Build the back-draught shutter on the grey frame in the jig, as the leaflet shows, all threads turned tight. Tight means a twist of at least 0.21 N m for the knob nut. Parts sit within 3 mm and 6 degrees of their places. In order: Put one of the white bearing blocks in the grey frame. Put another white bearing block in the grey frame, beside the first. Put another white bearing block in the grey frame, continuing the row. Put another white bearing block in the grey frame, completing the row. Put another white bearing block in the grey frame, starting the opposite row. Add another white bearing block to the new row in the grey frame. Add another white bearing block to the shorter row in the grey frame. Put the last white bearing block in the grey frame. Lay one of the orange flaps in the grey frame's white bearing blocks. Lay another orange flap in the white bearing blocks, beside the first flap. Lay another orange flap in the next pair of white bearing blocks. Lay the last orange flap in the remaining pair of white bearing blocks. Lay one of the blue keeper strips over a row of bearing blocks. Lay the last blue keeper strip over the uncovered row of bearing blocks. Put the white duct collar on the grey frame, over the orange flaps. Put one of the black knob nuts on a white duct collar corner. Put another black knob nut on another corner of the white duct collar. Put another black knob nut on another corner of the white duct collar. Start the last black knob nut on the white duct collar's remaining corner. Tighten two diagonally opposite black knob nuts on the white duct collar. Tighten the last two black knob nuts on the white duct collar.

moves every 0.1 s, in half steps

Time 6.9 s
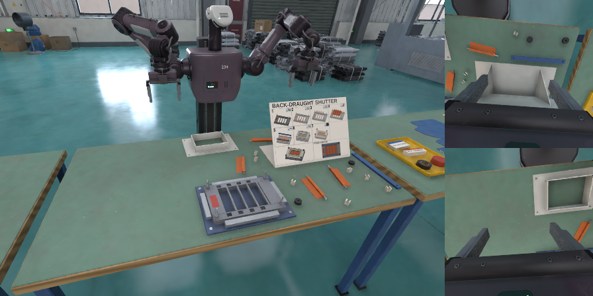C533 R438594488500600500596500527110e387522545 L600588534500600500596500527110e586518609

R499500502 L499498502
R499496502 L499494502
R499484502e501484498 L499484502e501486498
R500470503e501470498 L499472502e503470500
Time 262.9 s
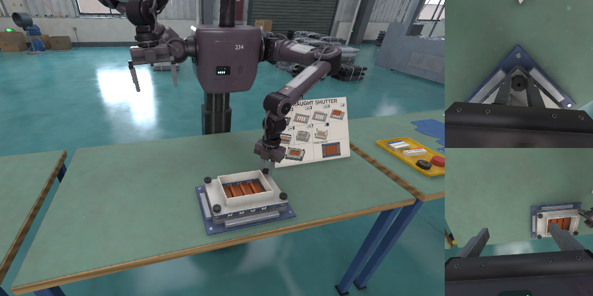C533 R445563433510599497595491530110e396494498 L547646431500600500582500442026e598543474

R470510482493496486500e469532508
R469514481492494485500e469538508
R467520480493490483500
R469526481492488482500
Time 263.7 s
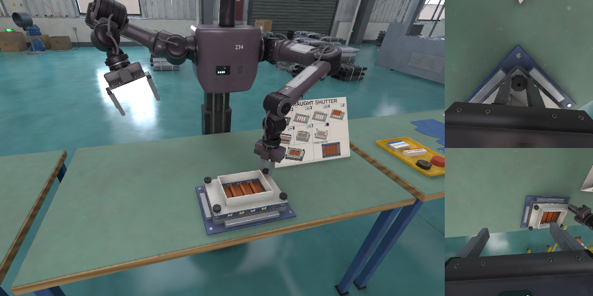C533 R434577423537592490583472549110e381517500 L547646431500600500582500442026e598543474

R503564481490476484500e481572473
R514568483490474487500e485570469
R526570483488470490500e491570461
R537574484488466492500e494570455
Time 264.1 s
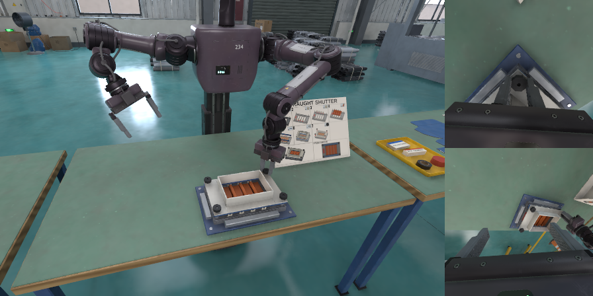C533 R438593418549587493566469568110e377531495 L547646431500600500582500442026e598543474

R546576490488464492500e505566449
R553574490488460495500
R558570491486458498500
R562568495486456501500e521548436
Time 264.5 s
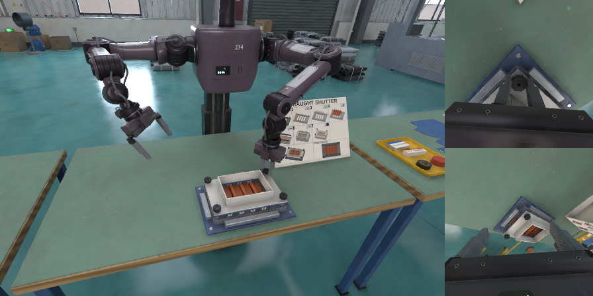C533 R449610415552585501541474588110e379544483 L547646431500600500582500442026e598543474

R562564498485454505500e526534433
R558558497483452507500e533524431
R552556498484450510500e538516435
R544554501484452513500e539506436
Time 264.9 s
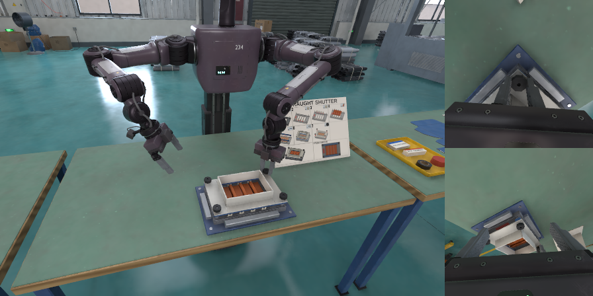C533 R462623414545589509506486599110e386550469 L547646431500600500582500442026e598543474

R534546497483454514500e540498442
R525542495481454516500e541494443
R517536493482454518500e542488449
R508530491483458520500e542482449
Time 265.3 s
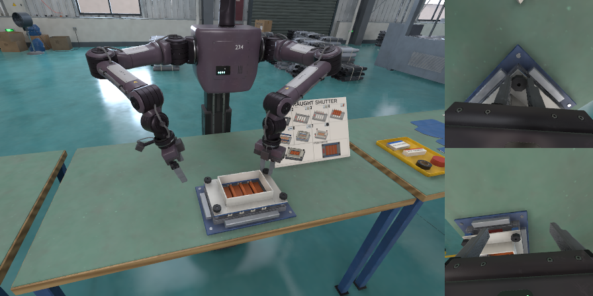C533 R466632412530595510472498596110e394548458 L547646431500600500582500442026e598543474

R500524487486462519500e541478456
R495518485486464519500e540478463 Le494498498
R489514482487466518500e533478468
R484510481487470518500e533476473
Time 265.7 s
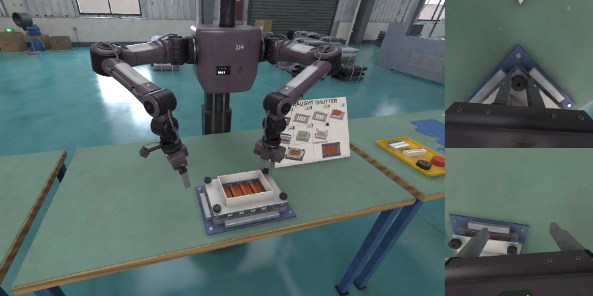C533 R465637408514599507447502585110e402543450 L547646431500600500582500442026e598543474

R484506481488474516500e534478476
R486502483491480513500e527480481
R486498485492484512500e524484484
R488498490494486510500e518486489
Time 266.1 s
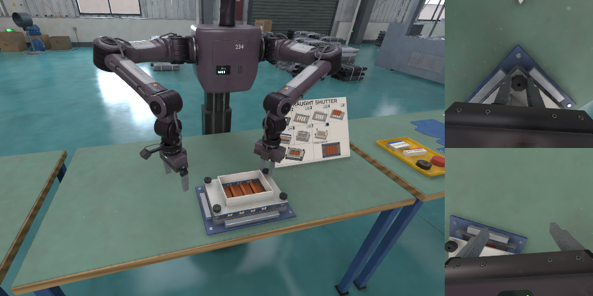C533 R461637404503600501434501575110e407539447 L547646431500600500582500442026e598543474

R491498495496490507500
R497496497
R498498499499500502500
hold
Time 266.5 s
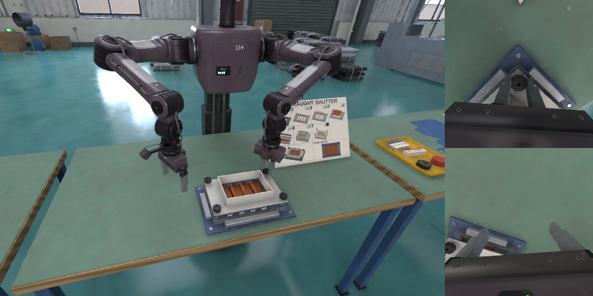C533 R460637403500600500432500573110e408537446 L547646431500600500582500442026e598543474

hold
hold
hold
R502498504
R503496505
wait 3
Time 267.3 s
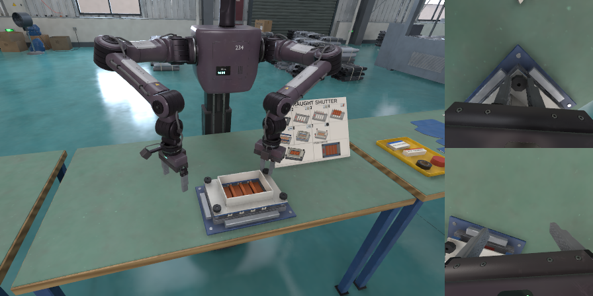C533 R460637403500600500432500573110e408537446 L547646431500600500582500442026e598543474

R506484500500496500460 L502500501500528500500
R515472495500492500460 L502500501500560500500
R542474478500486500460 L502500501500584500500e484476491
R567484462500480500500 L502500501500600500500
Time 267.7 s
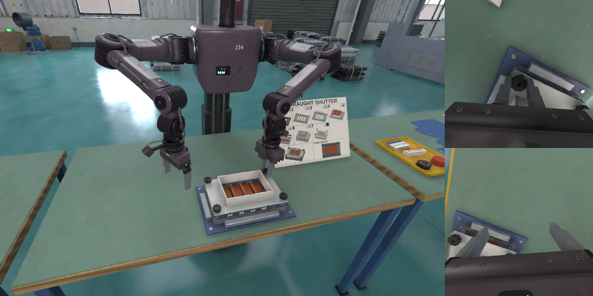C533 R465633401500600500428500569109e411535444 L547646431500600500553500415026e596540473

R581492451499476502500 L502500501500608500500
R588498447499476502460 L502500501500610500500e480470493
R590500448500476500460 L502500501500610500500
R587502448500476500472 L503500500500608500500
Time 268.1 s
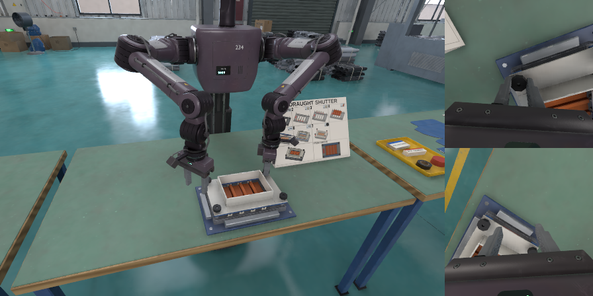C533 R483632389500600501416499555051e432536435 L547646432500600500473500404026e593533472

R580510453498476499500 L503500500500608500500e490488497
R568520461498480499500 L503500500500610500500e493500496
R539526476498486499500 L503500500502610501500e494498498
R515528492497490500500 L501500498502608501500e498502499
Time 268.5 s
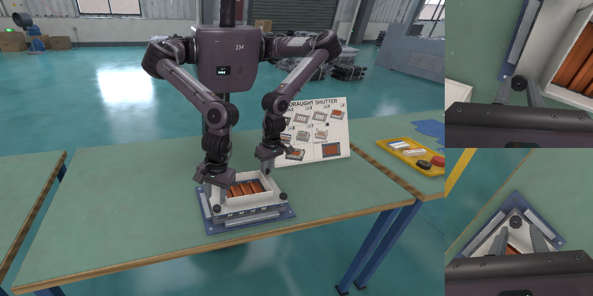C533 R498637380500600501409500541038e452540433 L547646432500600501410500456026e591531472

R501518498 L501500498500608500500e501508498
R499506502500498500500 L500500500499608502500
L500500500499608502500e498502499
L500500500500610500500e501512498
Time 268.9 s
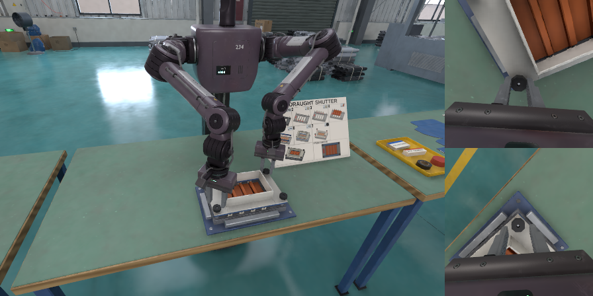C533 R498639380500600500408500539038e453541433 L547646432500600501407500536026e591530472

L500500500499610502500e498506499
L500500500500608503500e498504499
L500500500502608501500e501508498
L500500500502610501500e497504497
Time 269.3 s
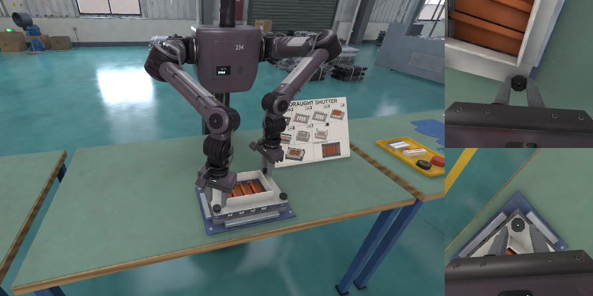C533 R498639380500600500408500539038e453541433 L547646432500600500464500593026e591531472

L499500502502610501500e497504497
L499500502502606501500
L499500502502592501500
L499500502502572501500
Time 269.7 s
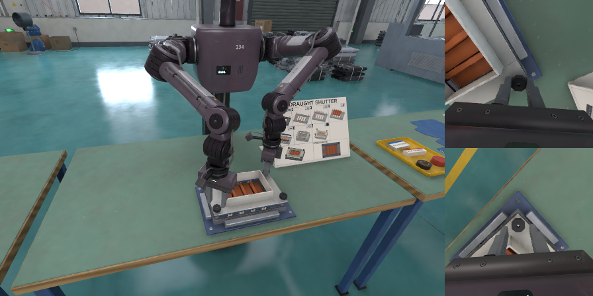C533 R498639380500600500408500539038e453541433 L547646431500600500540500592026e590529471

L499500502502540501500
hold
hold
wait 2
R497498503
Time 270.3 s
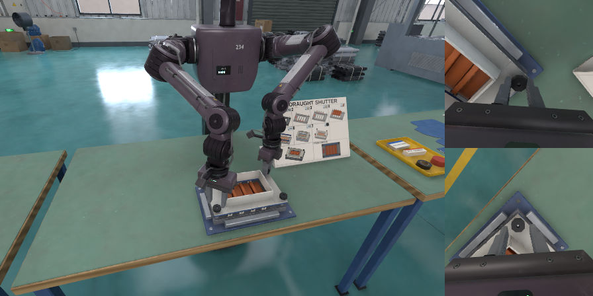C533 R498639380500600500408500539038e453541433 L547646431500600500556500583026e589527471

hold
R497498503
hold
hold
L499500502500500500512
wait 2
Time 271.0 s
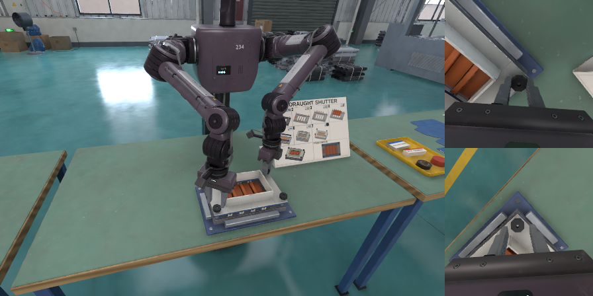C533 R498639380500600500408500539038e453541433 L547646431500600500556500583030e588527471

hold
hold
hold
L502498504500496500500
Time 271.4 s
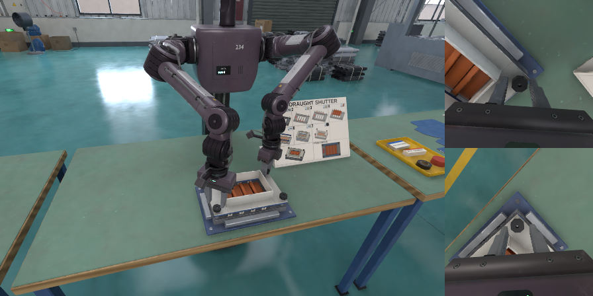C533 R498639380500600500408500539038e453541433 L547646431500600500555500583038e588527471

R500502503500494500500 L500498503500474500500
R500504503500488500500 L500500503500446500500
R502510504500478500500 L502500501500418500500
R505514504500468500500 L500500503500400500500
